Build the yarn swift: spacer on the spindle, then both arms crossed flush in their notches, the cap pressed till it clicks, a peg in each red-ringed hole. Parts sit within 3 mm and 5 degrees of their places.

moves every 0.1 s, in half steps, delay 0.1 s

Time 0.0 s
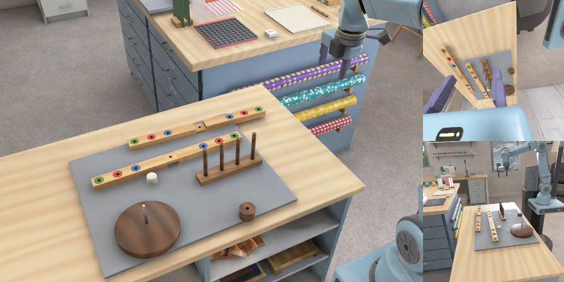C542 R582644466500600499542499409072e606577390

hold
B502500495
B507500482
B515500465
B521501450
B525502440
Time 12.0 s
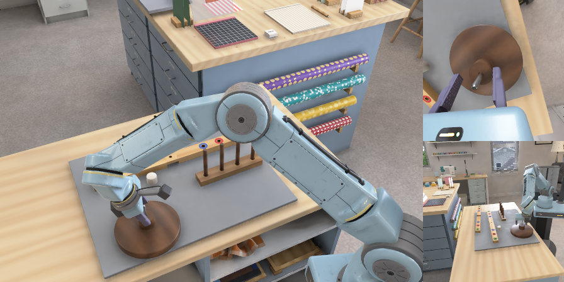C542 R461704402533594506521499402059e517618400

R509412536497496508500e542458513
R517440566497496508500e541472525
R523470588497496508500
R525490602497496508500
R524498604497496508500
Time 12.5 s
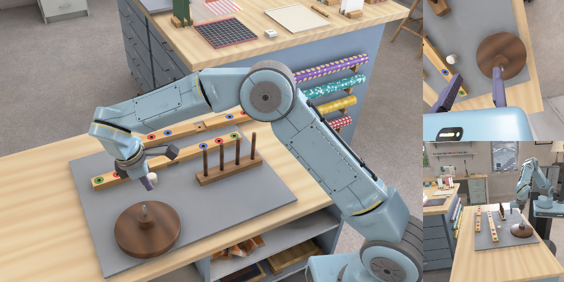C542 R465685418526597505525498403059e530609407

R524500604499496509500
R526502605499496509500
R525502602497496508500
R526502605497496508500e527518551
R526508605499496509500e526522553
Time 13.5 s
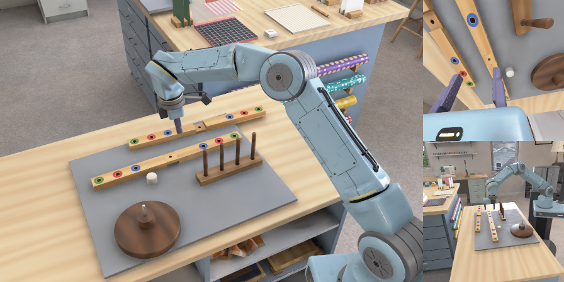C542 R479692474510600502533498406059e542621433

R521556587499496509500e509558549
R521558584500496507500e509562546
R519552573500496507500
R514542559498498506500
R510532544499498504500
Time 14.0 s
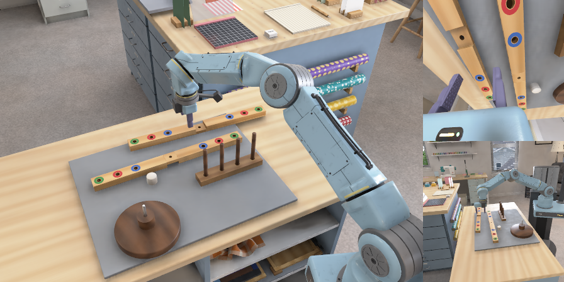C542 R484705494503600500537499407059e544634443

R507524532
R504512518500500503500
R503508510
R502504504
hold
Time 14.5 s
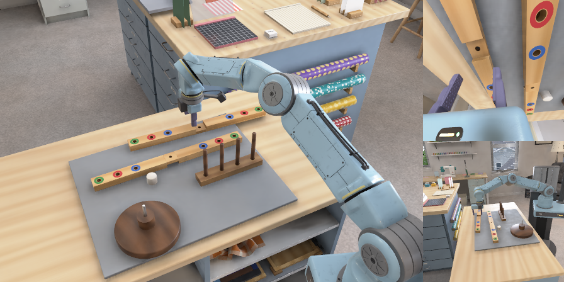C542 R486711502500600500537500407059e544642447

hold
hold
R497512500500500500497
R494528501500498500491
R494540501
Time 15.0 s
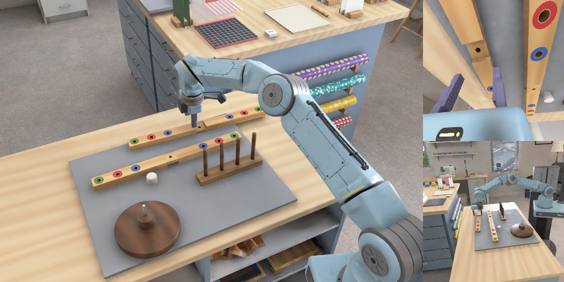C542 R485714502500600500538500407050e543644447

R496540502500500500496
R498536503
R497528505
R498514503
hold
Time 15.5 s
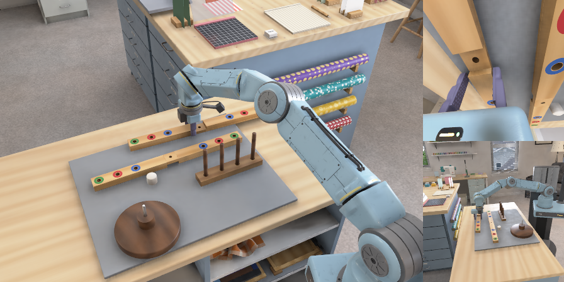C542 R484722502500600500538500407046e542649448

hold
R500500500500500500460
R500500500500500500460
R500500500500500500460
R500500500500500500490
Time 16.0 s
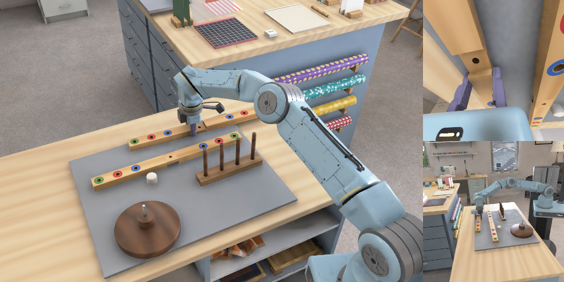C542 R484722502500600500538500407036e542650448

R500500500500500500490
R500500500500500500490
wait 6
R498484496
R497468488
R489454460500496500500
R481452434500494500500
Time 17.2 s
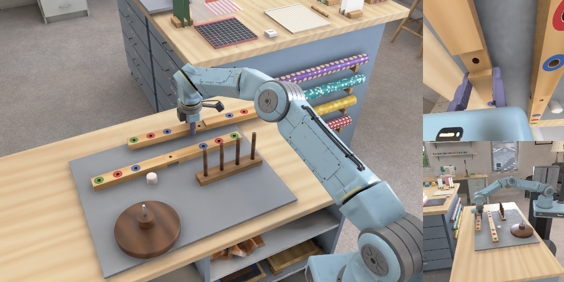C542 R484719501500600499538499407036e542647448

R476446416500494500500
R475446411500494500500e509428467
R475446411501492498500e506436465
R475446411501492498500
R474446410500494500500
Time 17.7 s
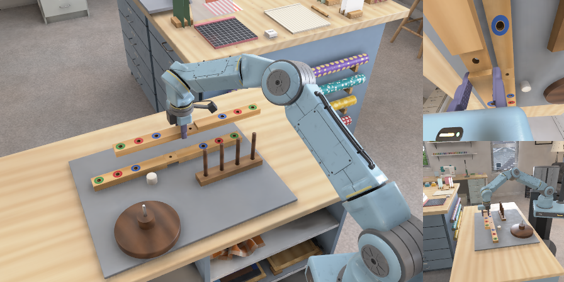C542 R478705480500600500543500410036e544628440

R475446411500494500500
R474446410498492499500
R474446410498492499500
R474450410500494500500
R473454407500494500500
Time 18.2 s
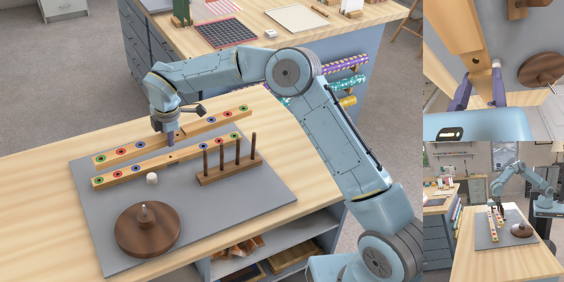C542 R470690453501600499549499413036e543612425

R473462404500492500500e492472460
R471472400500492500500e488476462
R472486399500492500500e484482461
R471498400500492500500e478488462
R473510404500494500500e476496465
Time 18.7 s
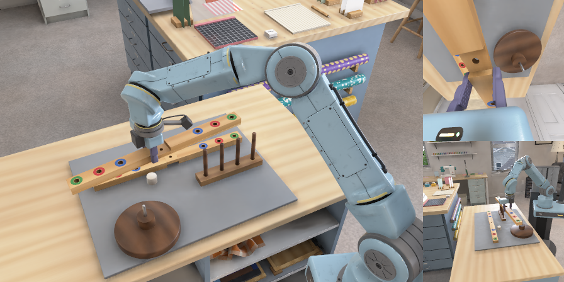C542 R463683426500600499555499417036e539606414

R475518408500494500500e473500469
R479522423501494498500e473504476
R483524438501494498500e475506480
R487524453500496500500
R490522463
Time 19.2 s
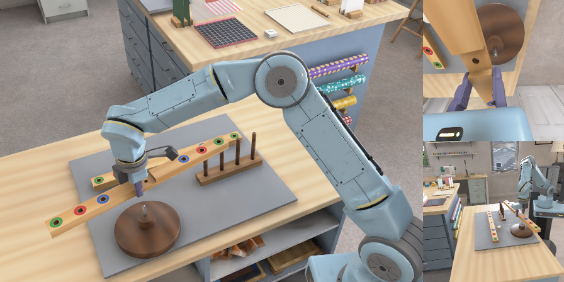C542 R457688405501600500560499420036e532607407

R491516474500498500500
R494510481
R498506489
R499504494
R500500497
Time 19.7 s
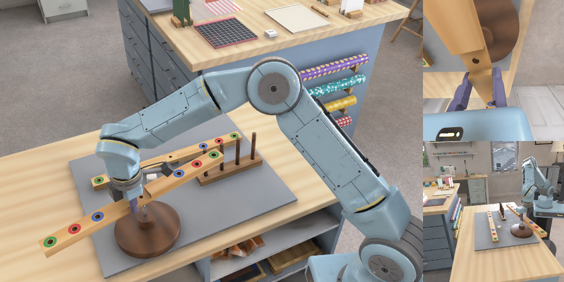C542 R455692399501600499560499420036e529608406

hold
hold
hold
R503510500502500501500
R506520499
R504522501
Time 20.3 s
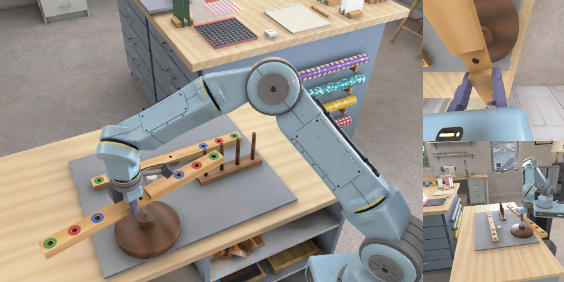C542 R455693399501600500560499420036e529608406

R502518501
R500520500
R500526500
R500534500
R500536500
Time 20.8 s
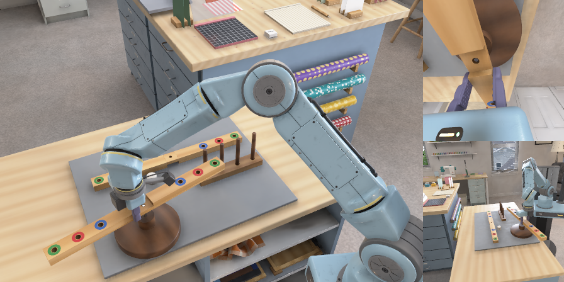C542 R456700399501600500560499420036e528610407

R500528500
R500518500
R500508500
hold
hold
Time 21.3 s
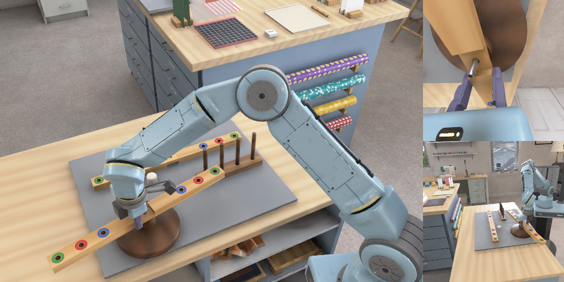C542 R456706399501600500560500420036e526613408

R500502500500500500511
hold
hold
hold
hold
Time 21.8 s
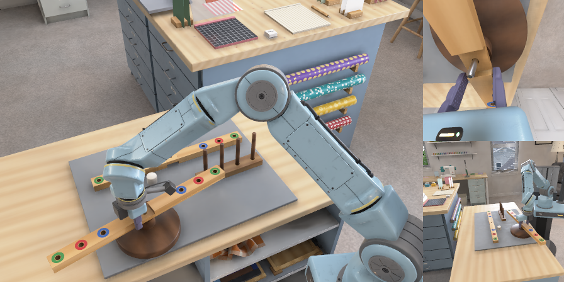C542 R456707399501600500560500420047e525613408

hold
R501484498500500500505
R504464498500500500507
R506438502500502500500
R504426515500504500508e528472498
R507440549500506500500e529484514
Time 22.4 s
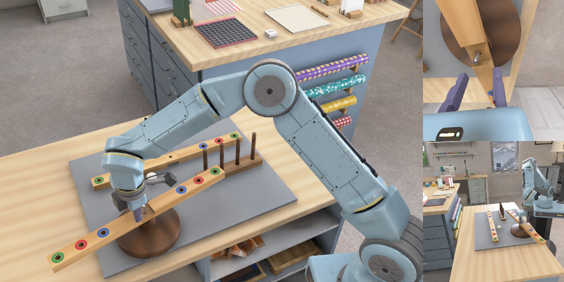C542 R457697400501600500559500420048e528610406

R512468583500506500504e526496529
R514486601500508500500e522506538
R514498604500508500500
R515508607500508500500
R513514605500508500500
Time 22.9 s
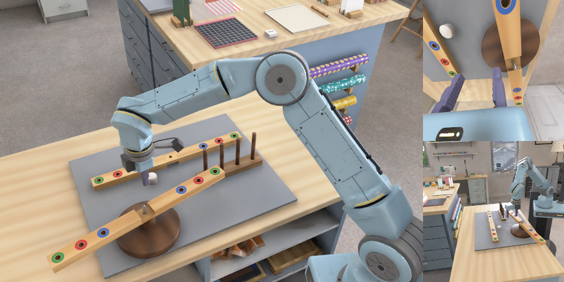C542 R460691426500600500553500415055e536610416

R514524601500508500503
R514534597500508500500
R512546593500508500500
R510554586500508500500
R509554570500506500500e496548539
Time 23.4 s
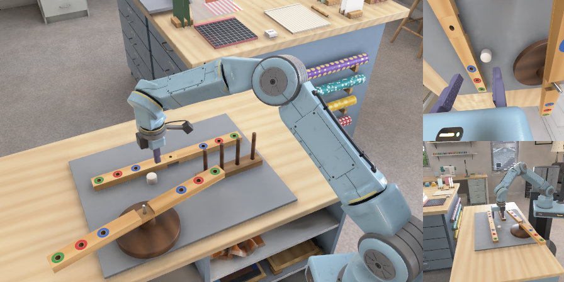C542 R463701452500600499547499412058e536620427

R508548557500506500500e498544533
R505536541e498532523
R503524527e497522515
R503514517503502500500
R503510510
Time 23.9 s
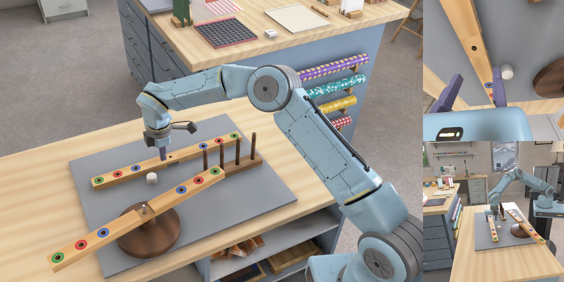C542 R465710462501600499544499410058e535628433

R500504503
hold
hold
hold
R497512500499500502497
R497528500499500502492
